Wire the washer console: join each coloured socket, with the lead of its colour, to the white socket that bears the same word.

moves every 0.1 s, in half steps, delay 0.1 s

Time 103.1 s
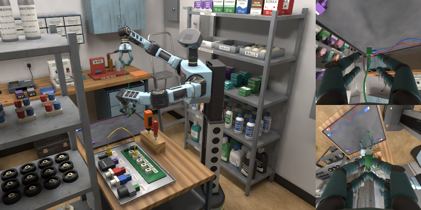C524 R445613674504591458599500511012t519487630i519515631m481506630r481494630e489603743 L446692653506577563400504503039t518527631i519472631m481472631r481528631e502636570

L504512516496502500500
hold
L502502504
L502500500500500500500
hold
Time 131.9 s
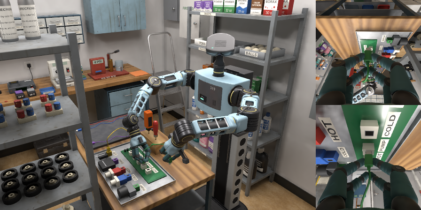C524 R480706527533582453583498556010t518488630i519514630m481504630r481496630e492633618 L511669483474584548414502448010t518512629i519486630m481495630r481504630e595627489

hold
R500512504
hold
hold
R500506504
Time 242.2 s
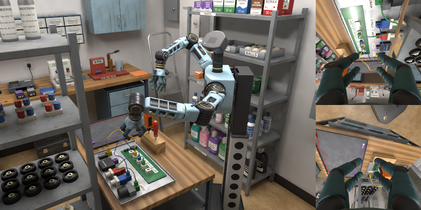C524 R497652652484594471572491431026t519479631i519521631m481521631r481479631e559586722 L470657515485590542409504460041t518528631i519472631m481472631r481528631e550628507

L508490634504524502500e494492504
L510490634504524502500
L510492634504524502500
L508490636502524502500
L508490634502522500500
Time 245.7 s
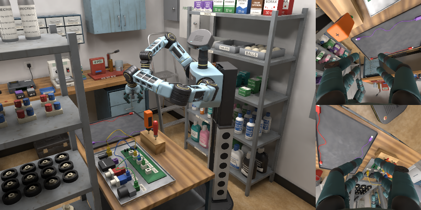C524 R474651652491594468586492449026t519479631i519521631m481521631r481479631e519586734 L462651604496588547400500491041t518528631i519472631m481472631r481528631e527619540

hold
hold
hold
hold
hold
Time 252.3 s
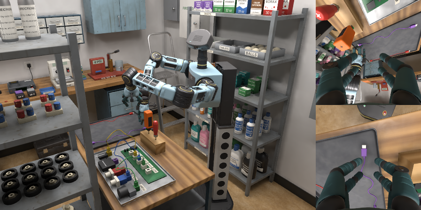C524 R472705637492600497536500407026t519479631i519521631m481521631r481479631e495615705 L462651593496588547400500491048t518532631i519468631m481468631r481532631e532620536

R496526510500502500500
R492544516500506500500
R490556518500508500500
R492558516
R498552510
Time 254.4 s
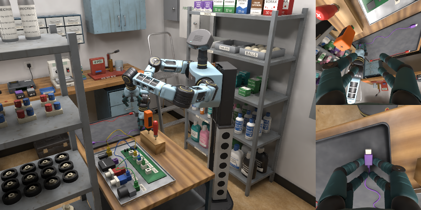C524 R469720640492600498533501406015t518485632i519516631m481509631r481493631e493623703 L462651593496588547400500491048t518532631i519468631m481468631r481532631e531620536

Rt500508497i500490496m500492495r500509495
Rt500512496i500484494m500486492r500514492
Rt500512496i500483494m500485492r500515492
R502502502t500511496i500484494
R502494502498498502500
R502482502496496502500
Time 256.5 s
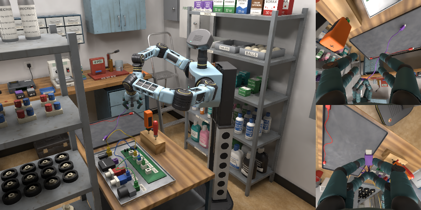C524 R461654654492596472588494454012t519487631i519515631m481506630r481495630e505604735 L461660602495583555400500491048t518532631i519468631m481468631r481532631e530625536

R482386522490456508500 L496576572524498502500
R484392518490456508500 L496574572524500504500
R484396514490456508500 L494568570522500504500
R486404510490458506500 L496558568516500502500
R486412508490462506500 L496546564510498502500
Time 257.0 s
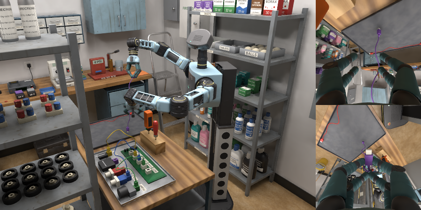C524 R457630659497593463598496483012t519487631i519515631m481506630r481495630e506601734 L459675616494573568400500491048t518532631i519468631m481468631r481532631e526635538

R490430508492470504500 L498534558506498502500e474512526
R494450506496478504500 L498526552
R498472504498488502500 L500518540
L500510528
L502506516
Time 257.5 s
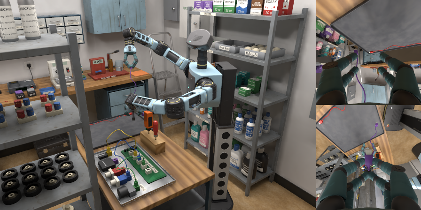C524 R454614660504591458600499508012t519487631i519515631m481506630r481495630e505599727 L457684630493568573400500491048t518532631i519468631m481468631r481532631e521638543

hold
hold
hold
L502498500
hold
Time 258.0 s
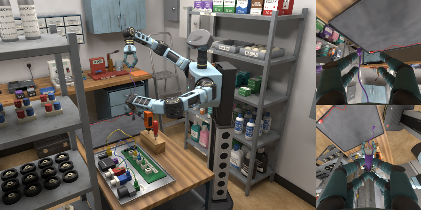C524 R454613660504591458600500509012t519487631i519515631m481506630r481495630e505599726 L457686632493568573400500490048t518532631i519468631m481468631r481532631e520638544

hold
R504500498 L502498500
hold
hold
hold
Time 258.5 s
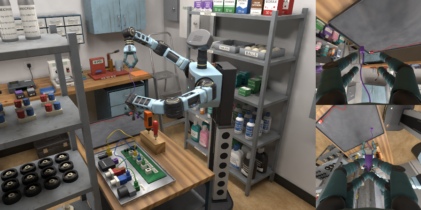C524 R454613660504591458600500509012t519487631i519515631m481506630r481495630e505599726 L457685632493568573400500490048t518532631i519468631m481468631r481532631e520638544

hold
hold
hold
hold
hold
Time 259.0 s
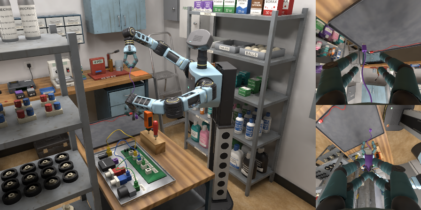C524 R454613660504591458600500509012t519487631i519515631m481506630r481495630e505599726 L457685632493568573400500490048t518532631i519468631m481468631r481532631e520638544

hold
hold
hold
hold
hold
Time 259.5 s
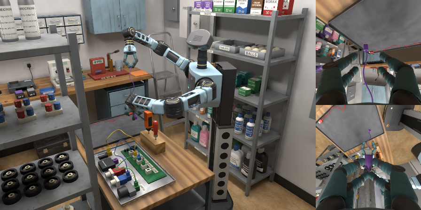C524 R454613660504591458600500509012t519487631i519515631m481506630r481495630e505599726 L457685632493568573400500490048t518532631i519468631m481468631r481532631e520638544

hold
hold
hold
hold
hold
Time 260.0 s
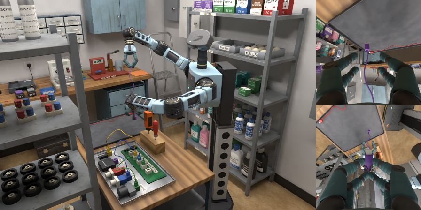C524 R454613660504591458600500509012t519487631i519515631m481506630r481495630e505599726 L457685632493568573400500490048t518532631i519468631m481468631r481532631e520638544

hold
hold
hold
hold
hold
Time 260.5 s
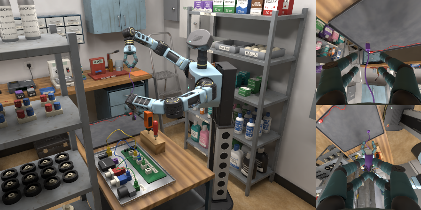C524 R454613660504591458600500509012t519487631i519515631m481506630r481495630e505599726 L457685632493568573400500490048t518532631i519468631m481468631r481532631e520638544

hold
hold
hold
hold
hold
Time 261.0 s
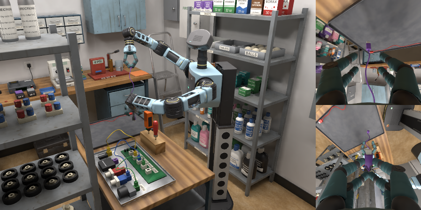C524 R454613660504591458600500509012t519487631i519515631m481506630r481495630e505599726 L457685632493568573400500490048t518532631i519468631m481468631r481532631e520638544

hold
L500504506498500500500t500496500i500504500m500504500r500496500
L500508512494500498500i500505499m500506499r500494499
L498516522490500496500i500503500m500503500r500497500
L498520530486500496500t500496499i500506499m500506499r500494499
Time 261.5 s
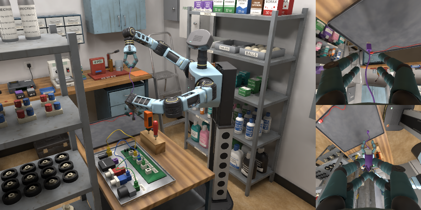C524 R454613660504591458600500509012t519487631i519515631m481506630r481495630e505599726 L457687634494570571400500491042t518529631i519471631m481472631r481528631e520638545

L496526536484500494500t500499500i500500501m500499500r500501500
L496528538482498494500m500499500r500501500
L496526538482498494500
L496524536482498496500i500499500
L498520530486498496500
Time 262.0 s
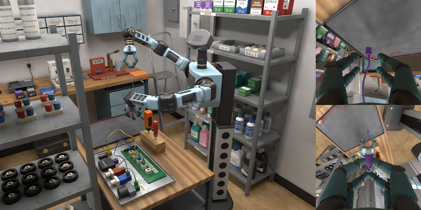C524 R454613660504591458600500509012t519487631i519515631m481506630r481495630e505599726 L456693641497578562401504490040t518528631i519472631m481472631r481528631e513637554

L500516522490500498500
hold
L502502504498500500500
hold
hold
hold
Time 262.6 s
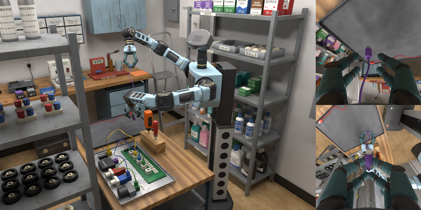C524 R454613660504591458600500509012t519487631i519515631m481506630r481495630e505599726 L455696645498582557401505489040t518528631i519472631m481472631r481528631e510636560

Rt500514494i500479491m500481490r500519489 L502502502500506500500t500495500i500505500m500505500r500495500
Rt500524487i500465478m500468477r500532476 L502506506502512500500
Rt500532479i500455464m500459462r500541461 L502512510502520500500t500499500i500501500m500501500r500499500
Rt500532478i500455463m500459461r500541460 L500516514504526500500t500491497i500515496m500514496r500486496
Rt500531479 L500516516502524500500t500499500i500502500m500501500r500499500
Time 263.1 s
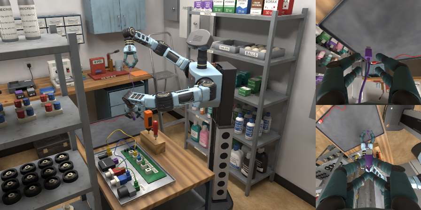C524 R454613660504591458600500509010t519488630i519514630m481505630r481496630e505599726 L455697646503582558400505498033t518524631i519475631m481476631r481524631e509638562

L502512518502518500500t500489497i500516495m500516495r500485495
Ri500454462 L504508516t500503502i500495502m500495502r500505502
L504504512
R504498500 Lt500506502
Lr500504501
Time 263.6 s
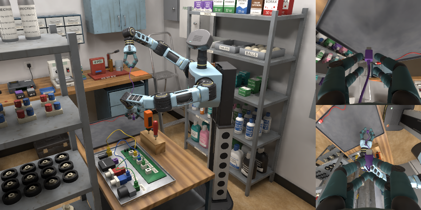C524 R454613660504591458600500509010t519489629i519515631m481505630r481496630e505599726 L455700649509581558401506508023t518520631i519481630m481481630r481519630e507641568

Li500498500
Lt500494500i500506500m500505500r500495500
Li500506500r500495500
Lt500494500m500506500r500495500
Lt500494500i500506500m500506500r500495500
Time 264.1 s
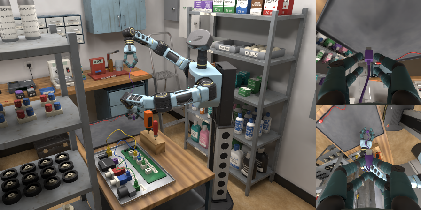C524 R454613660504591458600499509010t519489629i519515631m481505630r481496630e505599726 L455700649509581558400506508020t518518631i519482631m481481631r481519631e507641568

Lt500494500i500506500m500505500r500495500
Lt500494500i500506500m500506500r500495500
Lt500500499i500501499m500506500r500495500
Lm500506500r500495500
Lm500506500r500495500
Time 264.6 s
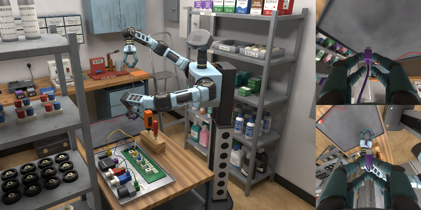C524 R454613660504591458600500509010t519489629i519515631m481505630r481496630e505599726 L455700649509581558400506508014t518514632i519484632m481488631r481513631e507641568

Lm500506500r500495500
Lr500495500
Lr500495500
Lt500487495i500520491m500519489r500482490
Lt500475486i500537477m500535473r500466474
Lt500467478i500546462m500543456r500458458
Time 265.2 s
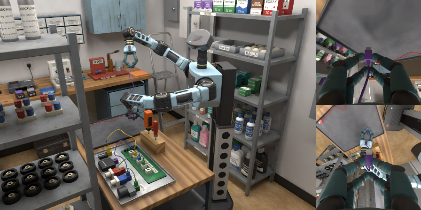C524 R454613660504591458600500509010t519489629i519515631m481505630r481496630e505599726 L455700649509581558400506508012t518514630i519486631m481495631r481506631e507641568

Lt500469479i500545463m500542458r500459460
Rt500530480i500454461 L504492496t501470481
L504478490498500502500i500545462
R504508500 L504456476496498502500
R504522504496500500500 L506430462492496502500
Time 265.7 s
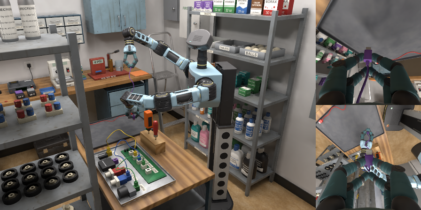C524 R454613660504591458600499509010t519489629i519514630m481505630r481496630e505599726 L455698649509581558400505508010t519512629i519486630m481496630r481505630e507640567

R502550508492500500500e500524538 L508410450490494502500
R502580514490500500500 L508396446488494502500
R502604520486500500500 L508390444488494502500
R502618524484500498500t500531480i500455463 L508388442488494502500
R502624522484500498500 L508386450488494500500
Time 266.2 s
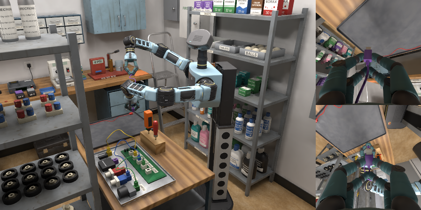C524 R454629662504587452600500509010t519489629i519514630m481505630r481496630e505605736 L456677637504586551400503503010t519512629i519486630m481496630r481505630e511629559

R502626516484498498500 L508386462488494500500
R502622502484500500500 L506384478488494500500e508438512
R504616486486500500500 L504384496488494502500
R506612470486500500500 L502384510488494502500
R506608458486500498500 L502384518488492502500
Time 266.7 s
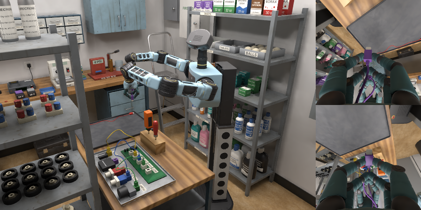C524 R454656663505581441600500509010t519489629i519515631m481505630r481496630e506620748 L457651631501590544400502497010t519512629i519486630m481496630r481505630e514615557

R506606450486500498500e484546488 L502388520488492502500
R508604444486500500500e482544482 L502392520488494502500
R508602444488500500500e482546476 L502408516490496502500
R508598448488500500500e482546476 L504432512492496502500
R506584454490502500500e482546472 L504458506
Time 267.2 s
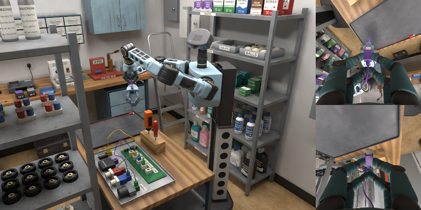C524 R455681652507574433600499510010t519489629i519515631m481505630r481496630e503631745 L456628635498594535400501492010t519512629i519486630m481496630r481505630e514602569

R504562464492502500500e488536478
R504538476 L502492500
hold
R502504496498500502500
hold
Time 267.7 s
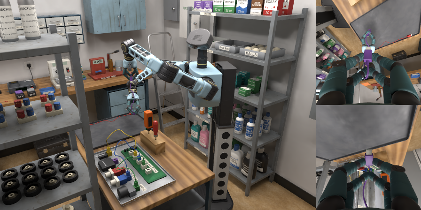C524 R456692646507571430600500509010t519489629i519515631m481505630r481496630e501638742 L456624635497594534400500491010t519512629i519486630m481496630r481505630e514599572

R502498500
hold
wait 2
R502498498 L504500496
hold
hold
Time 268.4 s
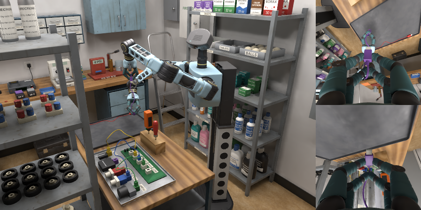C524 R455692646506570429600500509010t519489629i519515631m481505630r481496630e501638742 L456624635497594534400500491010t519512629i519486630m481496630r481505630e514600572

R504498498
hold
hold
R502496500t500530480m500460462r500540461
Rt500520488i500465477m500471477r500529476
R502496500t500498498i500492495m500500496r500499496
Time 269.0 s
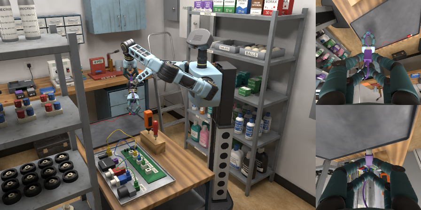C524 R456691645506570429600500509010t519489629i519515631m481505630r481496630e501638742 L456624635497594534400500491010t519512629i519486630m481496630r481505630e515600572

R502496500t500481501i500515500m500524501r500475501
R502494504t500479502i500519501m500528502r500473502
R502490512498500500500t500480502i500522502m500524503
R502484524t500492501i500511501m500512501r500487501
R500478532496500500500t500499500i500503500
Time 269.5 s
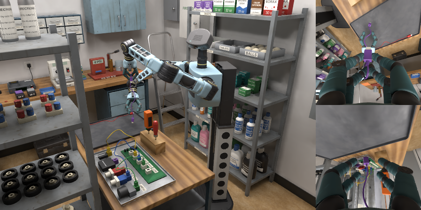C524 R455690647506570429600500509049t519466631i519532631m481530631r481472631e502638742 L456624635497594534400500491010t519512629i519486630m481496630r481505630e514600572

R498472536496500500500t500502500
R500466534t500502500
R500460528498500498500
R500458524
R500462516
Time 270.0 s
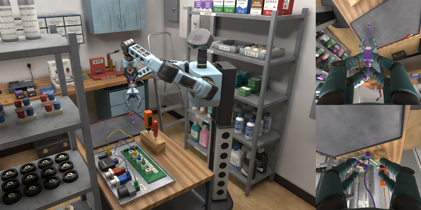C524 R455683654507568427600500509049t519468631i519533631m481532631r481468631e505636748 L456624635497594534400500491010t519512629i519486630m481496630r481505630e515600572

R502472510
R502484504
R502492502
hold
hold
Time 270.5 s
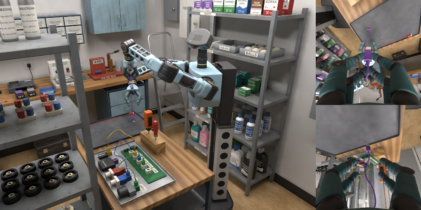C524 R454678656507568427600499509049t519468631i519533631m481532631r481468631e506634749 L456624635497594534400500491010t519512629i519486630m481496630r481505630e514600572

hold
hold
hold
hold
hold
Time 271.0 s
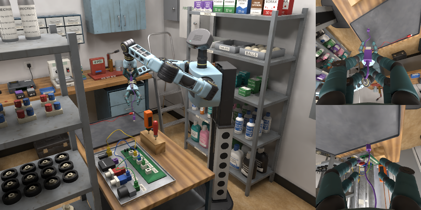C524 R454678656507568427600499509049t519468631i519533631m481532631r481468631e506634749 L456624635497594534400500491010t519512629i519486630m481496630r481505630e514600572

hold
hold
hold
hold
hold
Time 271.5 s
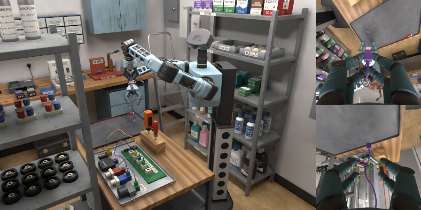C524 R454678656507568427600499509049t519468631i519533631m481532631r481468631e506634749 L456624635497594534400500491010t519512629i519486630m481496630r481505630e514600572

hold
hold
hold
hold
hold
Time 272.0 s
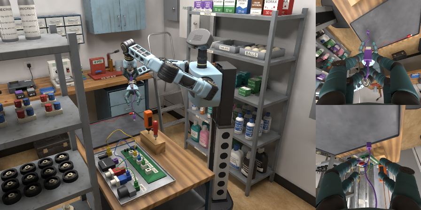C524 R454678656507568427600499509049t519468631i519533631m481532631r481468631e506634749 L456624635497594534400500491010t519512629i519486630m481496630r481505630e514600572

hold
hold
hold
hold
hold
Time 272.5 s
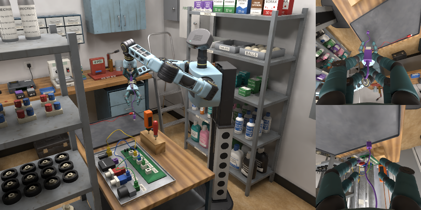C524 R454678656507568427600499509049t519468631i519533631m481532631r481468631e506634749 L456624635497594534400500491010t519512629i519486630m481496630r481505630e514600572

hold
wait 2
R506508496502502502500t500504499i500495499m500495499r500505499
R508518494506506504500t500516496i500477494m500477494r500523494
R512534490512510504500t500506499i500491499m500491499r500509499
R514546486516514504500t500518495i500473491m500473491r500527491
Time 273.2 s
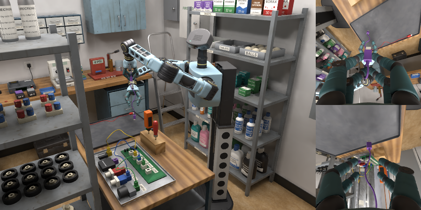C524 R455680656505569428600500508038t519473630i519527630m481526630r481474630e506634749 L456624635497594534400500491010t519512629i519486630m481496630r481505630e514600572

R514550482516514504500t500494502i500509502m500510502r500490502
R512546478514512506500i500511503m500512503
R508536474512510504500
R504528472508508504500
R502518476506506502500r500497501
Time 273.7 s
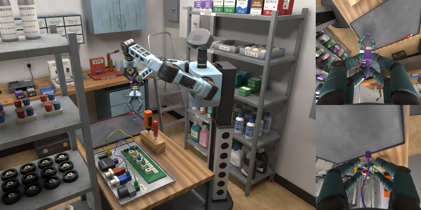C524 R457690652497577436600503498035t519473631i519525630m481525631r481475630e505633747 L456624635497594534400500491010t519512629i519486630m481496630r481505630e514600572

R502512482
hold
R502502496
hold
hold
